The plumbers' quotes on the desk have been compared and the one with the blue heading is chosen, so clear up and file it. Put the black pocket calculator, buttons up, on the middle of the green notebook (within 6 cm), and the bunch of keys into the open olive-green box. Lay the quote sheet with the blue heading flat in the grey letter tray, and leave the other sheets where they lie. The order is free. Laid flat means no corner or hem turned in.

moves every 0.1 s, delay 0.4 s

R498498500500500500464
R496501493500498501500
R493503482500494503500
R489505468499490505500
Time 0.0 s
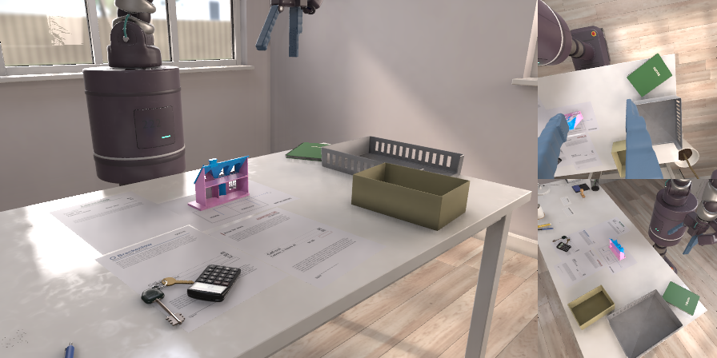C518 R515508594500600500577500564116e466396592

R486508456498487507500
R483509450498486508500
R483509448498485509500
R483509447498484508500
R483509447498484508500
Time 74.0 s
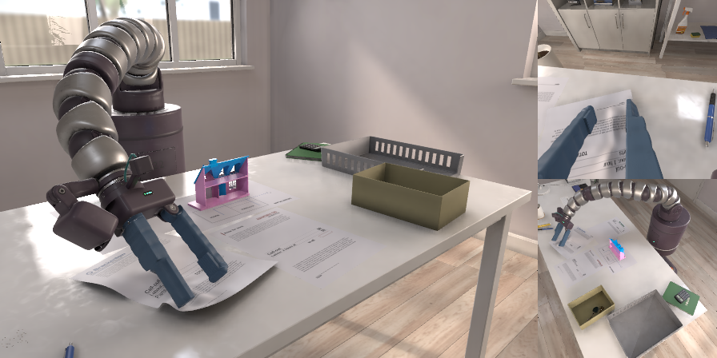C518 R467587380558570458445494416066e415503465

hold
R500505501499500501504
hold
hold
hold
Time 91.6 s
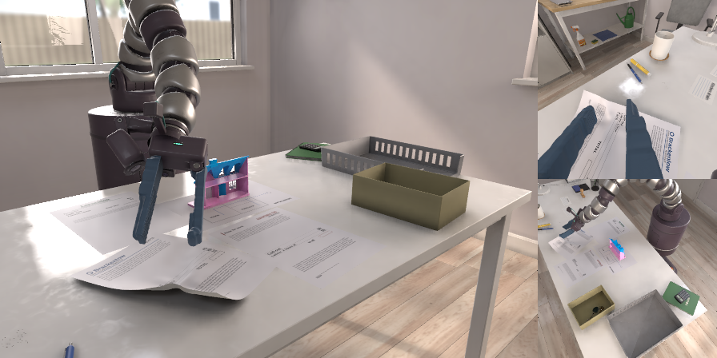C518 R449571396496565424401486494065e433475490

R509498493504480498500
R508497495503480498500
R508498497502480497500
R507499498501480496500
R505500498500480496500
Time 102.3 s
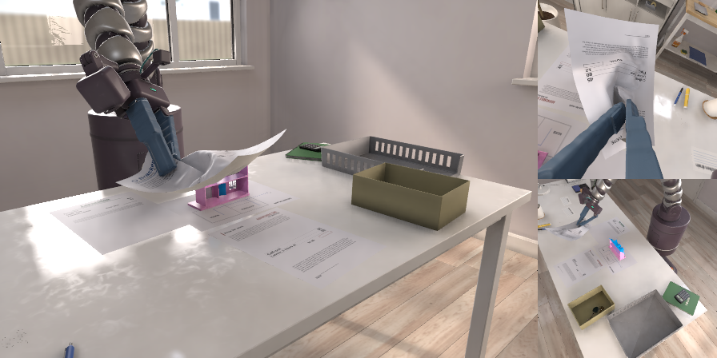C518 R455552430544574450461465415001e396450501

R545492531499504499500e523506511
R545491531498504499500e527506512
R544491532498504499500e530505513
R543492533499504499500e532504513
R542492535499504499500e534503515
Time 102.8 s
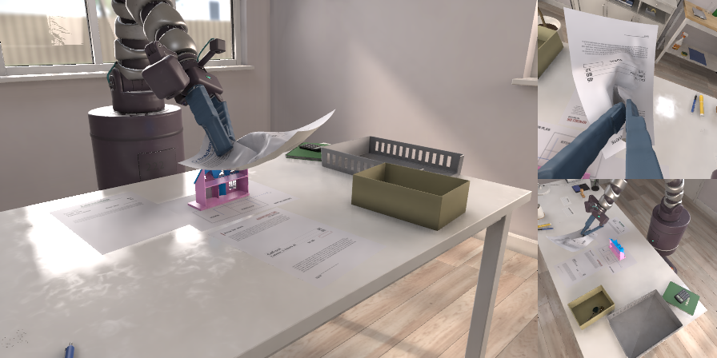C518 R479547446543573447455466417001e406449509

R540494536499504499500e535504517
R539494537499503499500e537502519
R538494538499503499500e539501521
R536495539499504499500e539502523
R535496541499504499500e540501527
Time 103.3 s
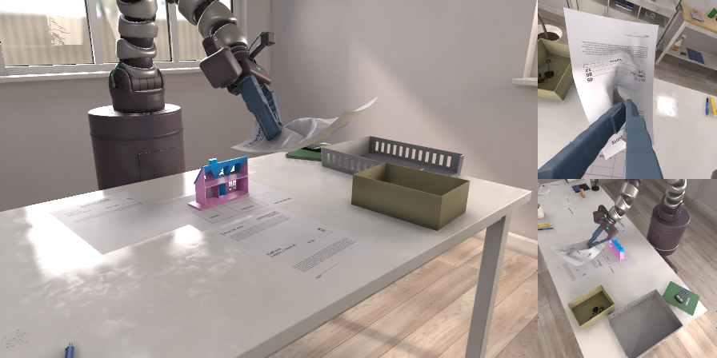C518 R502544464540571443449466421001e423450517

R535497544498503499500e539501531
R533497544498503500500e539502533
R531497544499503500500e538501535
R530497544499503499500e536501537
R529498547499503499500e535503540
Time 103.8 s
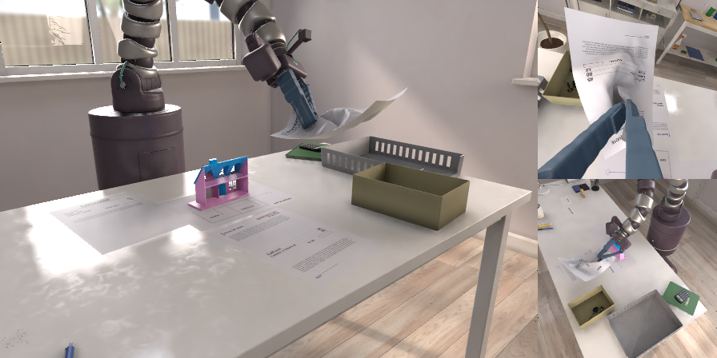C518 R521542483538571440444467424001e444451529

R528497546500503500500e534502542
R526498547499503500500e532502546
R525499547499502499500e531504546
R525500549499502499500e528506549
R526498547500502499500
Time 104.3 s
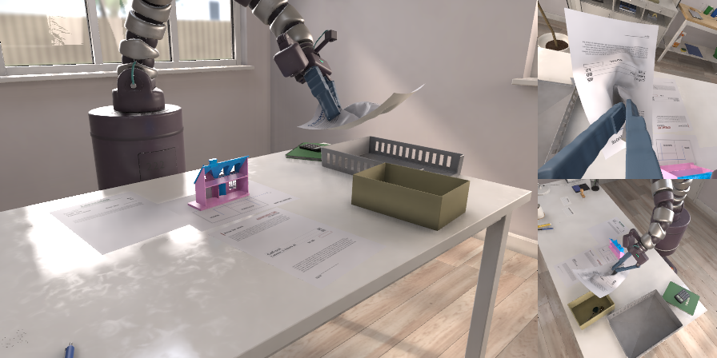C518 R539542510534571438439466428001e464451549

R525499547499502500500
R525499546499502499500
R525499546499502499500
R525498545499502499500e521522559
R525499546499502499500
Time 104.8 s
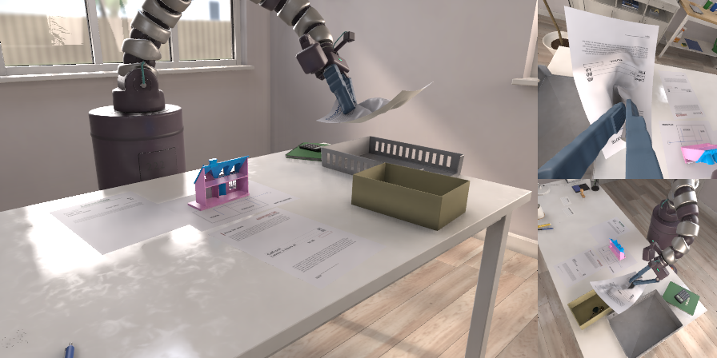C518 R553542536529572437436466431001e480453575

R525499543497502498500
R523510540498502499500e520530547
R519521534500501499500
R512529521502500500500
R503532508502500501500
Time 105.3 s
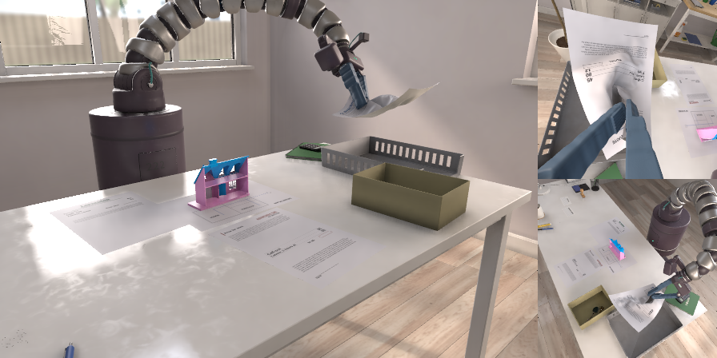C518 R567543562525573436432466435001e492462606

R499526500502499501500e505518500
R499518499e504512499
R499508500501500500500e502507499
R499501499501500500500e502504500
hold
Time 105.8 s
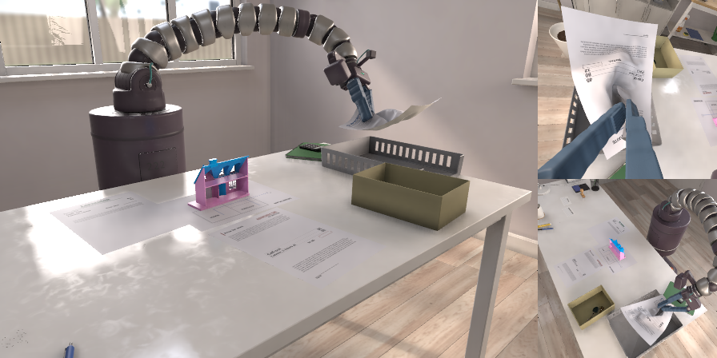C518 R574557575522574436431465436001e501478623

R499498500
hold
hold
R498498500
R497498499
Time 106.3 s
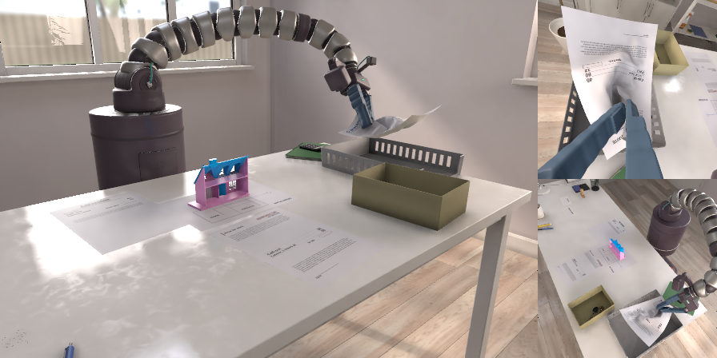C518 R574561574522575438432466435001e501481622

hold
hold
hold
R501507499502504501500
R503517498505507503500
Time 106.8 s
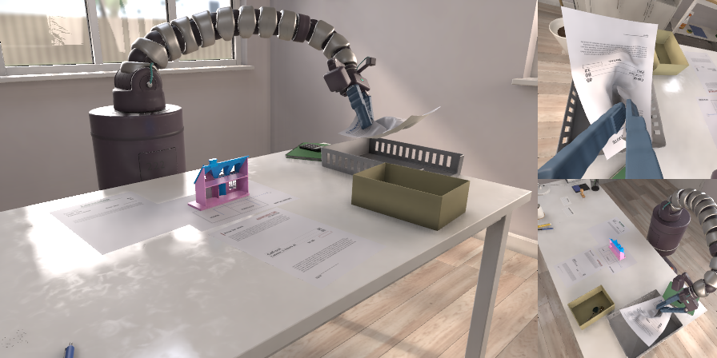C518 R574561574522575438432466435001e501481622

R504526498504507504500
R502527500503505502500e514539499
R499528500e506533502
R499528501
R499527500
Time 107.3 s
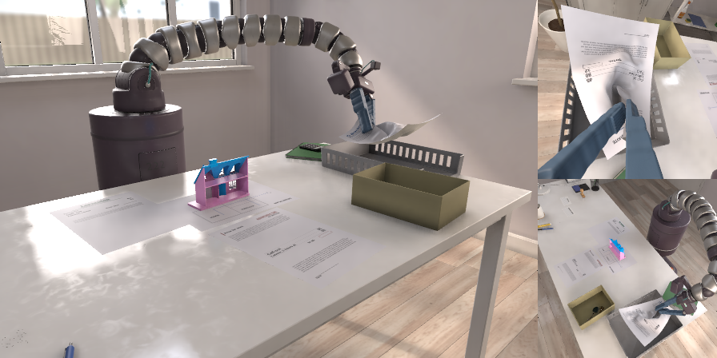C518 R575566574515579440429467438001e505487622

R499526500
R498522500
R498517500
R499512500
R499508500
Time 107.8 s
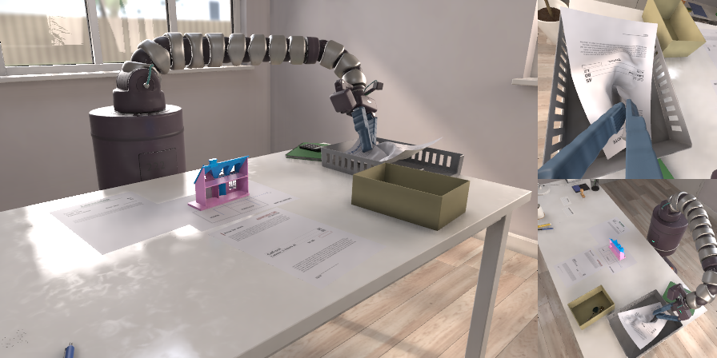C518 R576582574512580441427466440001e509503622

R499505500
R499504500501500500511
hold
R499504500
hold
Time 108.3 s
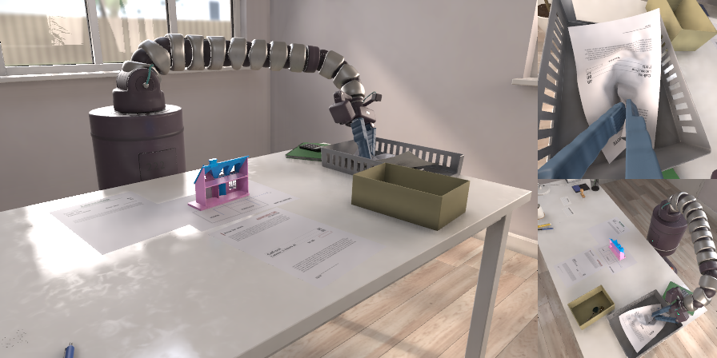C518 R576589574512579440427466440001e510508622

R499502499501500499503
R499502498503499496500
R498502496506498492500e483485495
R494503495508497491514e476483490
R492503495509498491500e477482485
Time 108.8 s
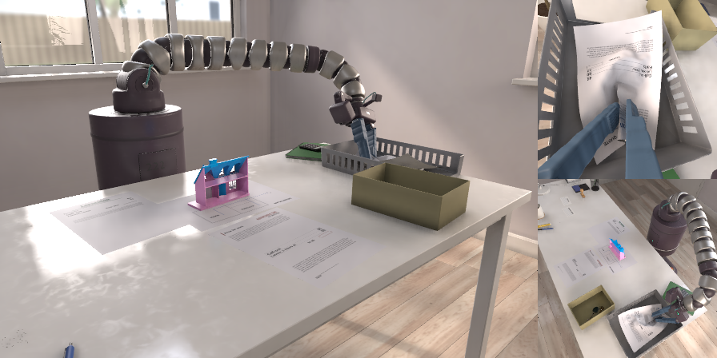C518 R576589574512580441427467440013e510509621

R490504494508499492518e479485483
R491504494505500494500e484489484
R491504495503501496519e490492487
R492504495e496495491
R490505494501501501518e498498492
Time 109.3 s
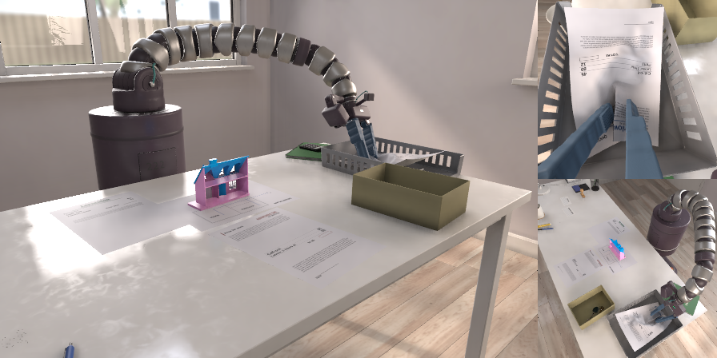C518 R574589572526584452426485434032e502499617

R490505492500502502500e500499493
R490505491499502502519e503500495
R491505491498502503500e503500496
R491504491498502503516e504501497
hold
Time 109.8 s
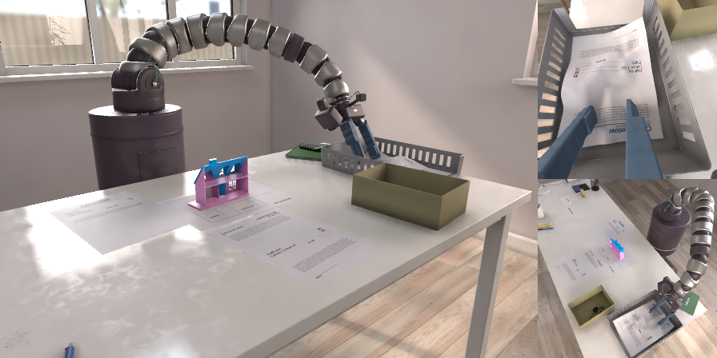C518 R571589570531584456425494434070e496493610

hold
R496504497
hold
hold
hold
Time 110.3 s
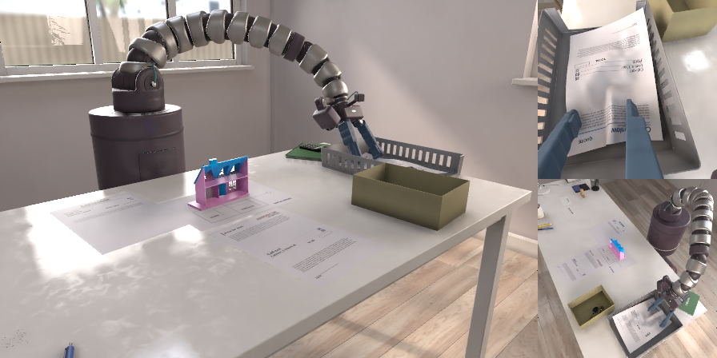C518 R569589568529584454424491436095e496491609

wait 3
R497505497499501502504
R497505497499502502500
R497504497499502502504
hold
R497504498499501501504
R497504498499501501500
R497504498499502502505
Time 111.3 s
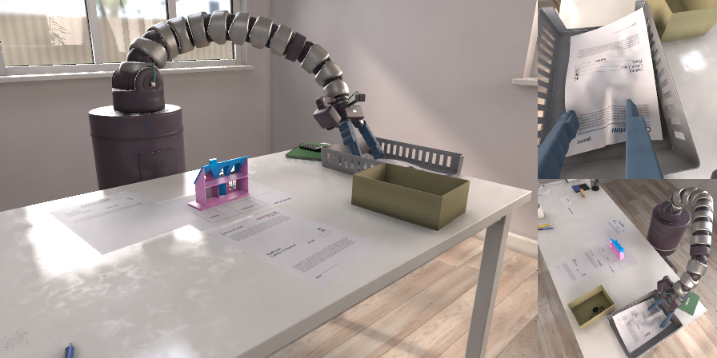C518 R569589568527584453423489437099e498492609

R497504498499502502500
R497504498499501502504
hold
hold
hold
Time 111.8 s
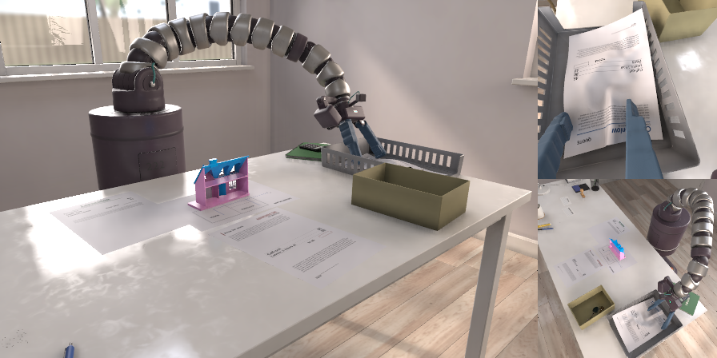C518 R568589568525584452422487438110e499492611

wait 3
R497496498
R497488498
R499477498
R500469500500499499460e495481498
R504466504502496498460e491476493
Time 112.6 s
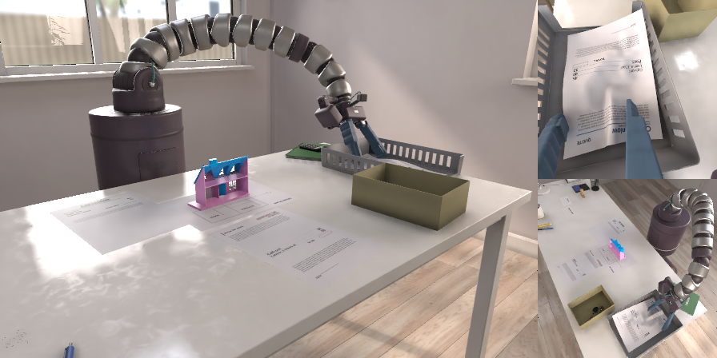C518 R568589568523584450422485439116e500493611

R507468507503493496460e491474488
R508476505503493496460e491480487
R505484504502494498479e495488491
R502492502501497499500
hold
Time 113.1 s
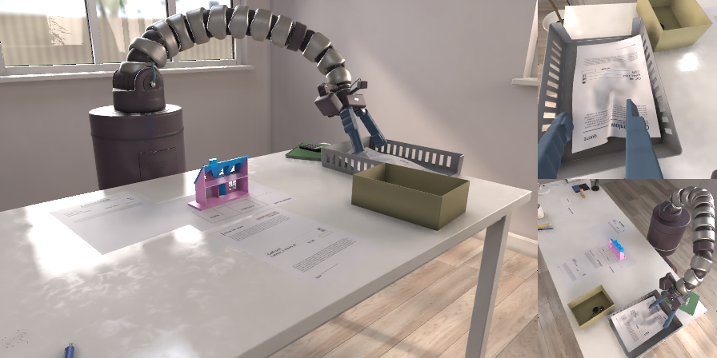C518 R569578568525584452424487437101e497483609

hold
hold
hold
R496500502502502502495
R493503506505504504500
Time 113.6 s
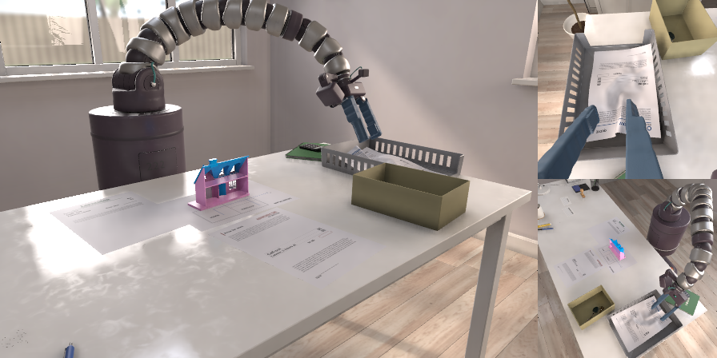C518 R572571570533584458429492430060e493477604

R490507509507506506500
R489509511507506508500
R492516509505504506500
R494523505503502503500
R497523501e504519502
R499520500e503518503
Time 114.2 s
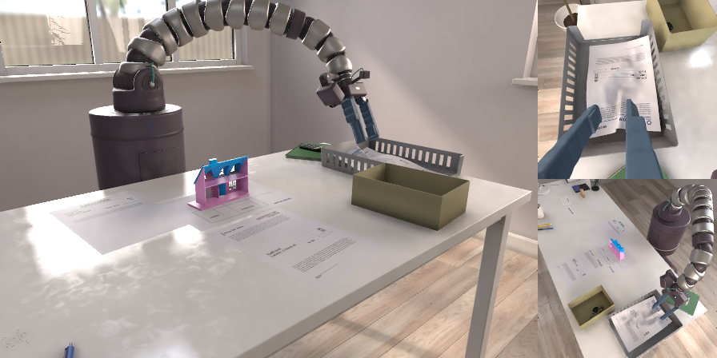C518 R570573572526589461425492434055e496476604

R499517500e503515503
R499514499
R499511500
R499508501
R499505500
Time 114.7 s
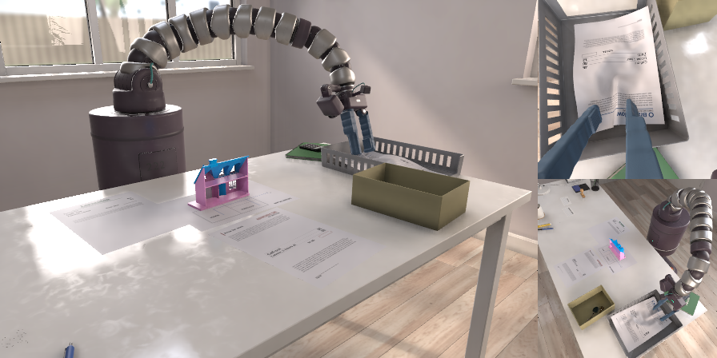C518 R568585575518592465423491436055e501484606

hold
R498505500
R498505500499500501505
hold
R498505500500500501508
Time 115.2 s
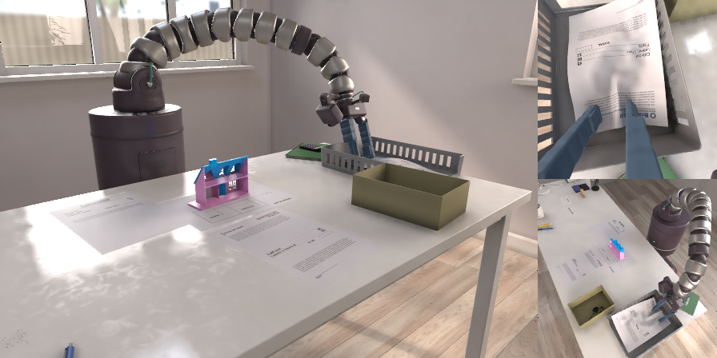C518 R568590575520592466423493436055e501488605

hold
R498505500499500501506
hold
R497505499499501501506
hold
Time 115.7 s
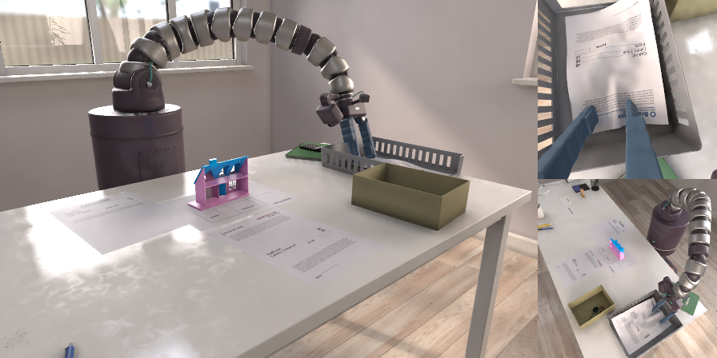C518 R568590575520592466423493436066e501487605

R497505499499500500506
hold
hold
hold
hold
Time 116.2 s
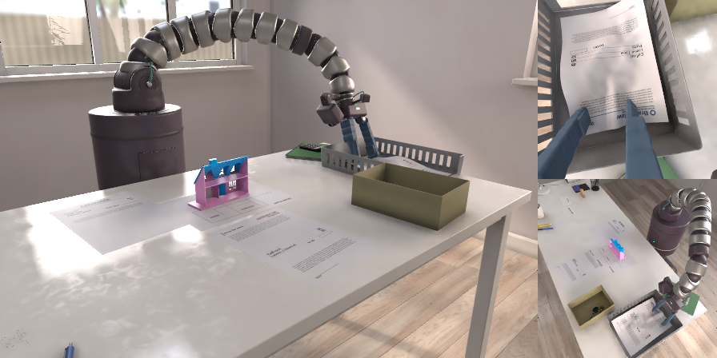C518 R568590575519592465423492437078e502488606

hold
hold
hold
hold
hold
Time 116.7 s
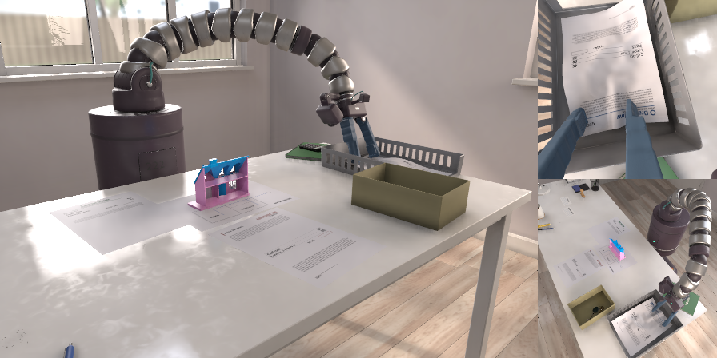C518 R568590575520592465423492436084e502488606

hold
R497505500500500501500
R496505501499500502500
R495505501499501502500
R493505500499502502504
R492505498499502502500
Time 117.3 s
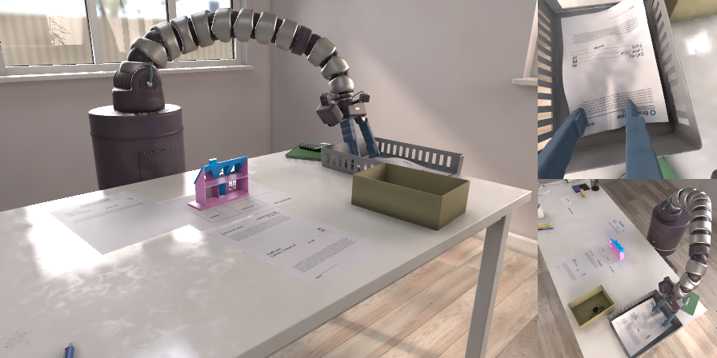C518 R568590575520592465423492436084e502488606

R493505497499501502506
R493505496499501502500
R493505495499501502504
hold
R495505496499500501500
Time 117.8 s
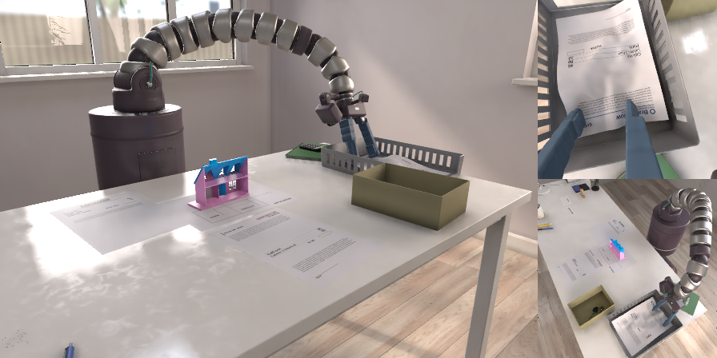C518 R566590575517592464422490438091e502488607

hold
hold
R497504498
hold
hold
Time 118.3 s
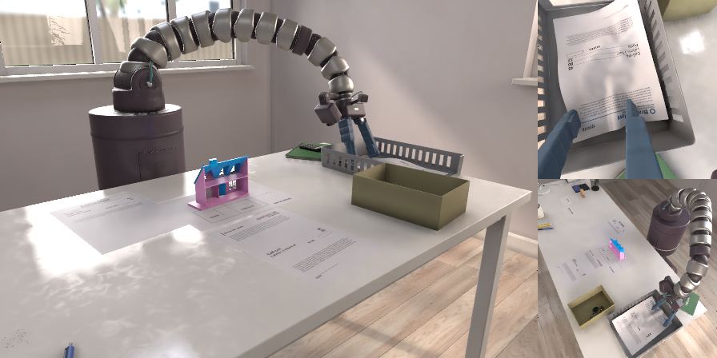C518 R565590574516592463422489438096e502488607

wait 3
R497496498e500502503
R497487498e497496502
R498475499e496487501
R500465501499500500464e495481502
R507462505499499498500
R514462508498498497500
R515469509498498496500
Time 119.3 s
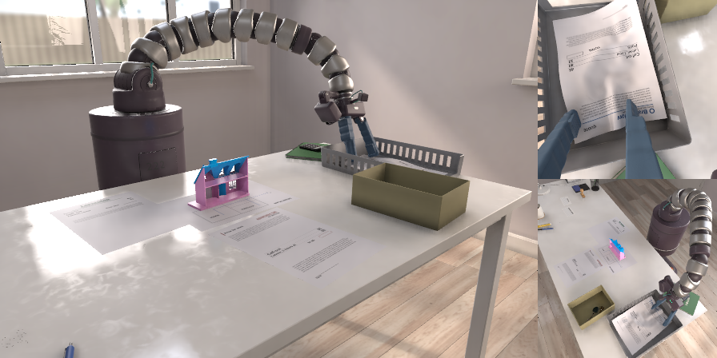C518 R565588573515592463422488439096e501487606

R512481508499499497500
R506490505
hold
hold
hold
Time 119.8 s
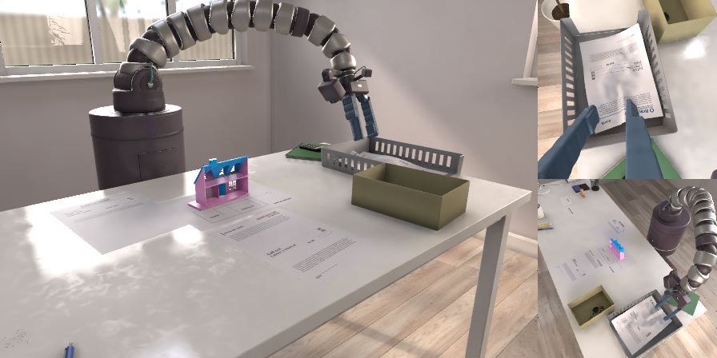C518 R570571576521590462423491437060e499476608

R503502497503500498500e502504495
R507507493507500497500e503506485
R511513489510500496500
R514517489512500496500
R510520492509499497500
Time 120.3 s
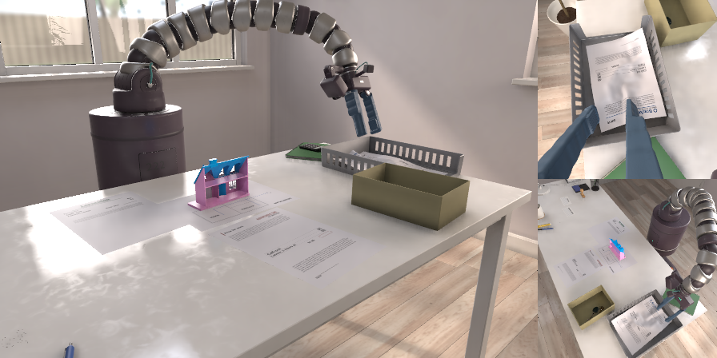C518 R572568578522590462423491437060e500476609

R504522495505499498500
R500520500
R499518500e501516501
R499517501e501515502
R499515500500500499500e502511500
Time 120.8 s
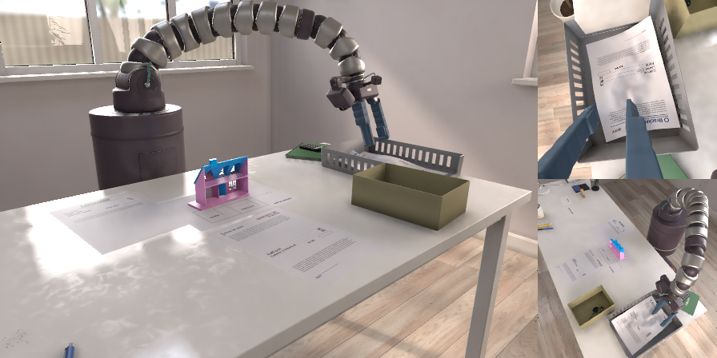C518 R577576573525594475423504437060e503480597

R498511501e501509501
R498508500
R499504500
R500497500
R500483500
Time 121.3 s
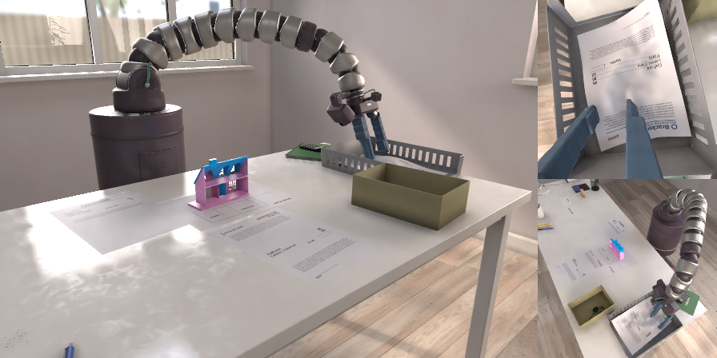C518 R578587573526594478423507436060e505487597

R498468502
R487472513e488478506
R479488523e485486512
R484503519e492499512
R493512507
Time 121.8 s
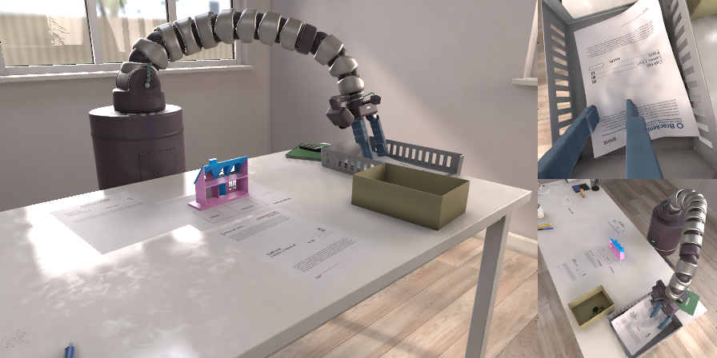C518 R578588573527594478423507436060e504487596

R498517500
R498514500
R498510500
R498507500
R499504500
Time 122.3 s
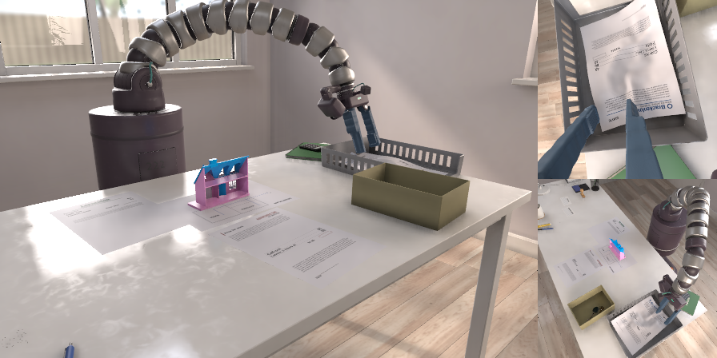C518 R572584580527594478423507436060e499481599

R499497500
R499483500e496493501
R499467500
R500465501497500501500
R503472501494500502500
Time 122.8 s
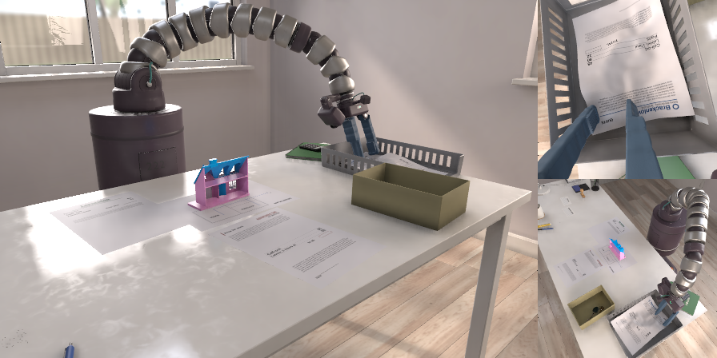C518 R572590580527594478423507436060e500485600

R505475502491500503500
R505472502489500503500e507504532
R505473502490500502500
R503480503492500502500
R501488500
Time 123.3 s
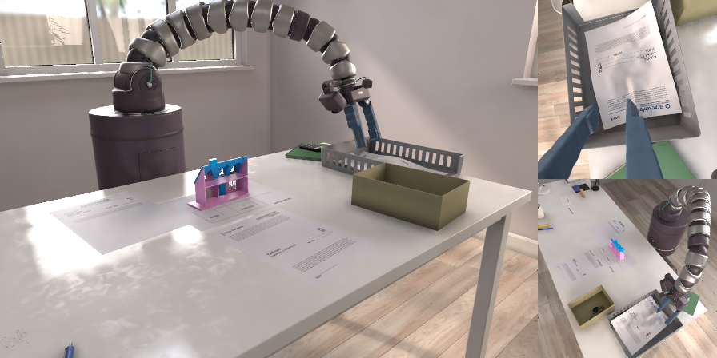C518 R573578580526593475423504436060e499478602

hold
hold
hold
hold
R494488497497500498540
